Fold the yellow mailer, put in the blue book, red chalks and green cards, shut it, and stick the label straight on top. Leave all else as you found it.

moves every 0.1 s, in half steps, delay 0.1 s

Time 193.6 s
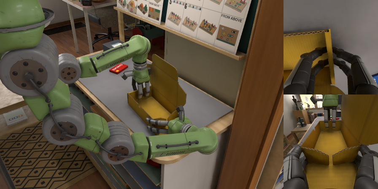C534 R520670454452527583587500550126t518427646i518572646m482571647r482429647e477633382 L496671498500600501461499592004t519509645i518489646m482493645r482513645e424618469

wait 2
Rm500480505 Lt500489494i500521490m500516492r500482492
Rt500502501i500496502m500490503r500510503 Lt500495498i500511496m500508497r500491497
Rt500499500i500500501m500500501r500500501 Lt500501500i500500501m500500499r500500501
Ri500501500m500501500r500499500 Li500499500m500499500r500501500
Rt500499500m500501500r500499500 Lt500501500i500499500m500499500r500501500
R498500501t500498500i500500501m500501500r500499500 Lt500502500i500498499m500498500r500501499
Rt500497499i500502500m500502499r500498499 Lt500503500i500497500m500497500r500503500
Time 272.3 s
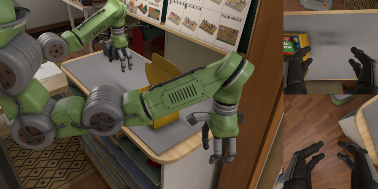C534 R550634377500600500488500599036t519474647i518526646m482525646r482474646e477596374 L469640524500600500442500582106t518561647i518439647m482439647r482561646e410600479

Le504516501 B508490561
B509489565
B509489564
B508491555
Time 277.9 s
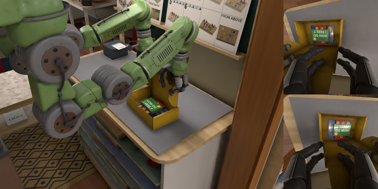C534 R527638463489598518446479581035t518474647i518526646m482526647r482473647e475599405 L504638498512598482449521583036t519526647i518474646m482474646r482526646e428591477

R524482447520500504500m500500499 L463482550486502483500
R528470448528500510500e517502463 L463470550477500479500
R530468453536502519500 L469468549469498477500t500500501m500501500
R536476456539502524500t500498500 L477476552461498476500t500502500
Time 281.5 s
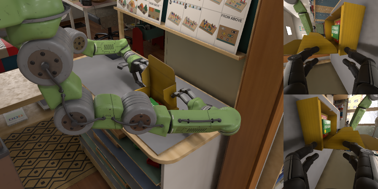C534 R534655459449529581483404524068t518457646i518541646m482543646r482457647e493613391 L504655506551529419486596525067t519543647i518460646m482457646r482543646e424605505

R490498507504500493500i500506500 L504498487504500493500i500493501
R489498501508500486500 L497498489508500486500
R486498498513500477500t500501501i500505501 L491498489515498477500i500494501
R483498495517500470500 L487498486517498471500
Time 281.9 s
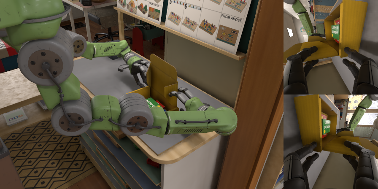C534 R533655459452529583474405519070t518457646i518543647m482542646r482457647e490616391 L504655505554529421494595531070t519542646i518457647m482458646r482543646e421608501

R481498494520500468500 L485498485518500468500
R481500494522500467500i500504500m500502501 L485498485518500466500
R480504496522500467500t500498501m500503501 L487502486518500466500t500502501i500497500
R480506496522500467500 L487504486520500466500
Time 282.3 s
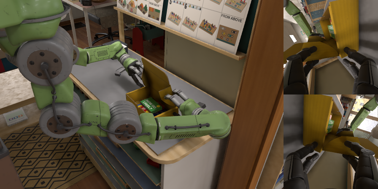C534 R530655457459528587453412506070t518459647i518544647m482541647r482457647e482621388 L501655503560528425515588545070t519542646i518456647m482459646r482543646e414616494

R480506496520496468500i500503500m500504500 L487504486520504466500i500498499m500497500
R481506494518492468500t500497500i500502500 L485506487522508469500t499503500
R483506495509486467500i500502499 L486506490523514478500
R487504494501480469500i500501499m500504499 L488504492525520486500t500502500i500499500m500496501
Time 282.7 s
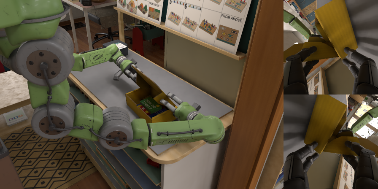C534 R527656455461528588434425494073t518457647i518546647m482542647r482457647e477624387 L498656501562528426534575557074t518544647i518455646m482458646r482543646e410620491

R492502493494478471500 L491500495528522491500
R492502493492478471500t500503500i500495500m500496500r500505500 L490502497531522492500t500499500i500501500
R492502493490478468500t500508499i500488500m500489499r500511499 L488502497533522495500i500502500
R490500493488480469500t500513498i500481499m500483498r500517498 L489500495533520495500t500499500i500503500m500498500
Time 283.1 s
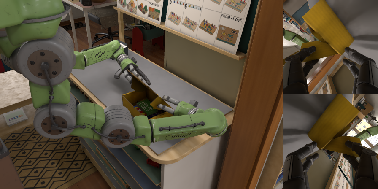C534 R526657454455540579421440485067t518459647i518542646m482540646r482462646e479622388 L496657501552540424547560564074t518544647i518455646m482457647r482543646e412618492

R492502493489484474500t500498500i500501500m500504500r500495500 L489500495528516498500
R493502494493488481500m500510501r500490501 L493502496521512498500i500502500
R497500497496494491500i500512501m500515501 L496500499
Ri500509501m500511501
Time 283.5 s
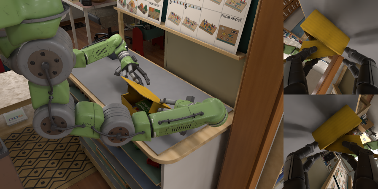C534 R525658452454551573415450481066t518458647i518540646m482542646r482459647e478622389 L495657500546551427554550568071t518544647i518457646m482456647r482543646e413617490

Ri500508501m500507500 Li500501501m500500499
L496500499
Rm500502500
Rm500498500 Lm500501500
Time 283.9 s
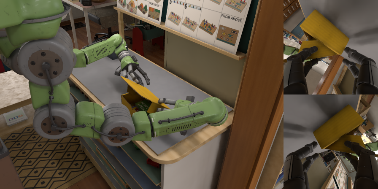C534 R525658452454551573415451481071t518457647i518544647m482548647r482458647e478622389 L495657500546551427554550568070t518544647i518458647m482456646r482543646e413617490

Rm500496500
R502496492i500503500m500495500 Lm500501500
R508492479500500500500 Li500499500
R519488470502498507500 Lm500502500
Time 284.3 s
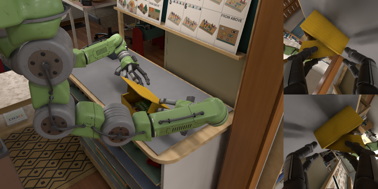C534 R526657451454551573415451481073t518457647i518546647m482544647r482458647e479621388 L495657500546551427554550568070t518544647i518458647m482456646r482543646e413617490

R531488465508496517500i500499499
R533494487516494532500i500497500
R525502514520492545500i500497500 Li500498500m500502501
R515502527519492543500
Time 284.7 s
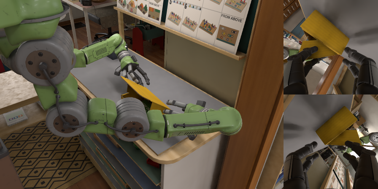C534 R532656448441532575429436472071t518457647i518544647m482543647r482458647e495614389 L495657500546551427553550568070t518544647i518458647m482456646r482543646e413617490

R509500526515494534500
R504498514509496519500i500499500 Li500498500
L497500497m500503500
R496498499
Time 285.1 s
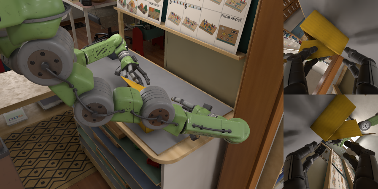C534 R533656452435516574442427464070t518457647i518544647m482543647r482458647e507609393 L495657501546551427554550568071t518544647i518457647m482456647r482543646e413617490

Lm500503500
Lm500503500
Lm500503500
hold
R497496497 Li500497500
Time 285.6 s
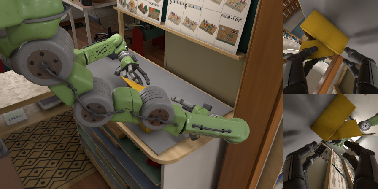C534 R533656452435516574441427465070t518457647i518543647m482543647r482458647e506610392 L495657500546551427554550568070t518544647i518458647m482457647r482543646e413617490

hold
hold
hold
R495496509496500507500
R491496522491502516500 Li500497500
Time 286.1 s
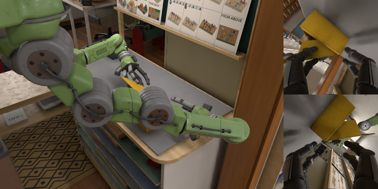C534 R533656452435516574442427465070t518457647i518543647m482543647r482458647e506610393 L495657500546551427554550568070t518544647i518458647m482457647r482543646e413617490

R480496540492502514500
R468498553493500508500
R462498560 Li500497500
R460498559
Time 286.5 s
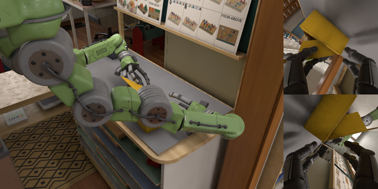C534 R529655461434515573448420470070t518457647i518543647m482543647r482458647e502612397 L495657500546551427554550568071t518544647i518457646m482457647r482543646e413617490

R462498545503500497500 Lm500503499
R465498527507500490500 Li500497500
R471500508512500481500
R476502495515500475500 L496498499m500501500
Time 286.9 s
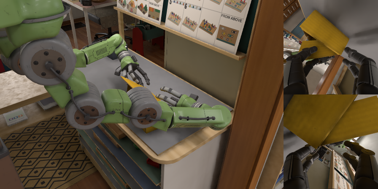C534 R521655469434516574444424467070t518457647i518543647m482543647r482458647e493616398 L495658500546551427554550568071t518544647i518457646m482459646r482543646e413617490

R486500492511500482500 L491498510
L483492522m500498500
L467488534500494508500
R496502499501500498500i500498500 L452482536498486520500i500501500m500498501
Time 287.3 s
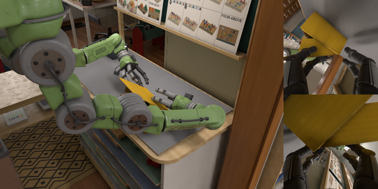C534 R519655468436518575437432463071t518457647i518545647m482543647r482458647e490618397 L492657503546551427553550568073t518544647i518455646m482459646r482543646e412616492

R492502498503498488500 L442478514496472534500i500502500
R489504495506496479500i500496500 L435476487495462546500
R487506494507496475500 L434474470494454550500
R487506494508496473500i500495500 L435474467492452550500i500501500
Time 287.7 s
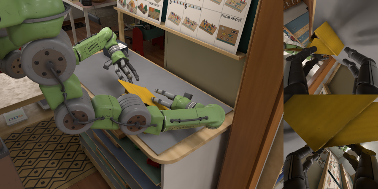C534 R518656468437522574432439460072t518457647i518545647m482543647r482458647e488620396 L480653505546561436522562575072t518544647i518456646m482457647r482543646e401616483

R489506495508496473500 L437476467491450547500
R491508495508496473500i500496500 L444478465494450544500
R491508495506496473500 L474486440509466540500
R491506495505496474500 L505496410523486536500
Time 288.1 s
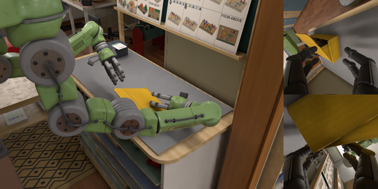C534 R516657467439529574423455455070t518457647i518544647m482543647r482458647e483622395 L468649498545574450473564572071t518544647i518457646m482457647r482543646e391613468

R495506496504498485500 L520502393530496532500
L523502392533498530500
R499502498 L523502392533498530500
R499502498501498498500 L522502394533498530500
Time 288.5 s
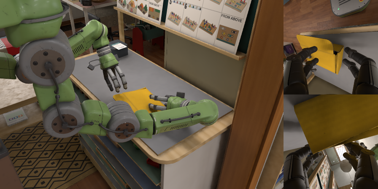C534 R516658467441532574420463453069t518457647i518543647m482543647r482458647e481623394 L472650477527592471457539582071t518543647i518457646m482457647r482543646e390612460

Re497524497 L522502394533496530500e551518481
L522502396532496528500
L521502414525498522500t500498500
R498500499 L512502437518498518500
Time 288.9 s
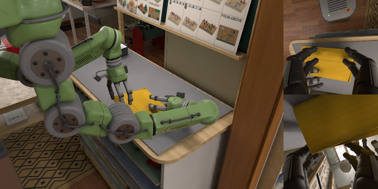C534 R516658467441533574420463452069t518457647i518543647m482543647r482458647e481625394 L477651457506600494450508586071t518544647i518457646m482457647r482543646e401611455

Ri500497499 L503500468510498509500
Re496512499 L499500489
hold
Ri500498500
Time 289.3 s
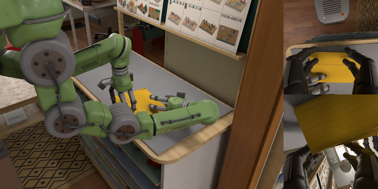C534 R516658467441532574420463452069t518457647i518542646m482543647r482458647e481626394 L478651451500600501449499586070t518543647i518457646m482457647r482543646e404610453

R498500499
R497500497 L495504496
R495500496 L490510491
R493500494i500499501 L490522491500502500500
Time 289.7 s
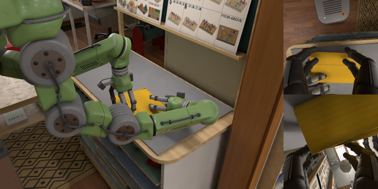C534 R516658467441532574420463452068t518457647i518542646m482543647r482458647e481626394 L478652450500600500449500586070t518543647i518457646m482457647r482543646e403610453

R493500494 L493530496
R493500494 L496536499
R495498494i500501500 L496536499
R497498497500502500500i500502500 L498536499
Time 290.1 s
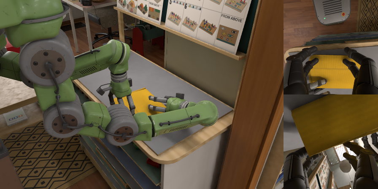C534 R515658465441533574420463452068t518457647i518541647m482543647r482458647e480626393 L477658449500600500449500586070t518543647i518457646m482458647r482543646e402614453

L496536501m500499500
L496540501m500498500
L496542501499500502500
L498542501
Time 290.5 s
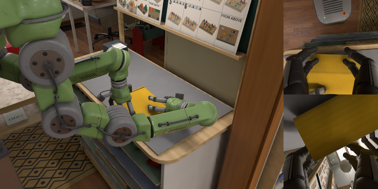C534 R515658465442533574420463453070t518457647i518543647m482543647r482458647e479626393 L477665449501600500450500586070t518543647i518457646m482457646r482543646e401618453

L498538501r500500501
R500496500498500508500 L499520502
R502494501496502515500 L501500502
R505494504494502521500 L503484505
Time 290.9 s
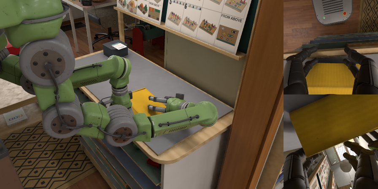C534 R515658465441531574421460454071t518456647i518543647m482543647r482458647e481625394 L477671449500600500450500586070t518543647i518457646m482456646r482543647e401619453

R505494504493502523500 L505480506
R503494503493504523500 L507476506
R504496501493504523500t500504500 L509474505
R504496501494504521500t501506500 L510470507
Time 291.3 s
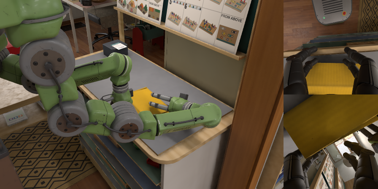C534 R517657466438525574427446458075t518453647i518543647m482543647r482458647e485623395 L478667450500600500450500586070t518543647i518457646m482456647r482543647e402617453

R501496502494504521500t501507500 L512470508m500501500
R499498502493504519500t501508500 L512472508
R500498500493502517500t501509500 L512472508r500500499
R498498499496502513500t501510500 L514474510
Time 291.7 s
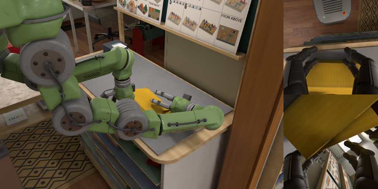C534 R518656467437520575434435462075t518453647i518543647m482543647r482458647e488622396 L480662451500600500450500586070t518543647i518457646m482457647r482543647e405615454

R498498501497502510500 L516478511
R496500501t500510499 L516484511
R494500500500500500500t500510499 L516488511
R492500498501498498500 L516492511
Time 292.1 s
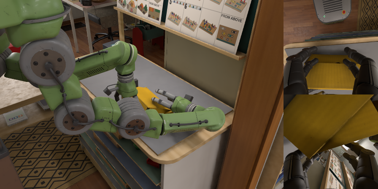C534 R519656467437518575437431464071t519456647i518543647m482543647r482458647e488622396 L483659453500600500450500586070t518543647i518457646m482457646r482544646e408613454

R494498498501498496500 L514494510
L508496507
hold
L499496502r500499501
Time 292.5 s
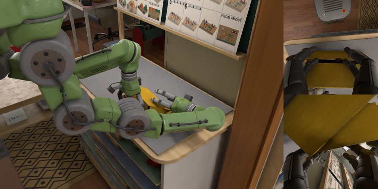C534 R519656467437518575437432463069t519459646i518544647m482543647r482458647e488622396 L486658454499600500450500586070t518543647i518457646m482457647r482543646e410612454

hold
Ri500499499
R494500500499500496500t500505500 Lm500500501
R494500500500498492500 Lr500499500
R494502498504498487500t500504500i500498500
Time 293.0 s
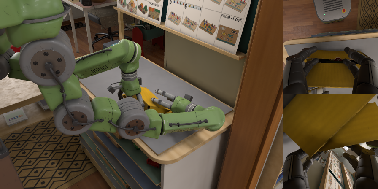C534 R519656467437519575435433463069t519459646i518544646m482543647r482458647e488622396 L486658454500600500450500586070t518543647i518457646m482457647r482543647e410612454

R494504498505496483500
R490506497506496481500t500501500 Lm500500499
R490506497506496479500 Lr500499499
R490506497507496477500t500499500i500496500
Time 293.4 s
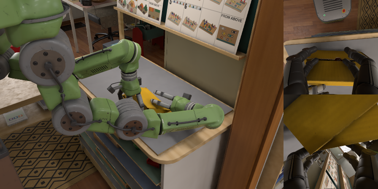C534 R518656467438523575429442459067t518461647i518545646m482543647r482458647e486623395 L486658454500600500450500586070t518543647i518457646m482457647r482543647e411612454

R488506497507496477500t500498500
R488508497505496474500 L492492498r500501500
R487510494505496474500t500497500i500496500 L485488494
R489508495508498473500 L478482489
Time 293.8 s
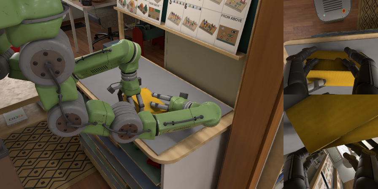C534 R516657466440530574422456455068t518460647i518544646m482543647r482458647e481625394 L485658454500600500450500586070t518543647i518457646m482457647r482542646e409612454

R490506497510498474500t500498500i500497500 L473476486
R488508497510498474500 L471470485
R490508497509498476500 L474470488
R492506498508498479500i500499501 L480476490
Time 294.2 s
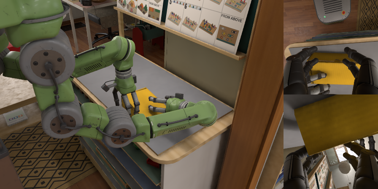C534 R515659465445535576417473452067t518457647i518541646m482543647r482458647e477628392 L480653451500600500450500586070t518543647i518457646m482457647r482542646e405609453

R494506498506500487500 L486482492
R496506499501500498500 L490490497
R500506500495500509500i500499501 L496496499
R507502504493500519500
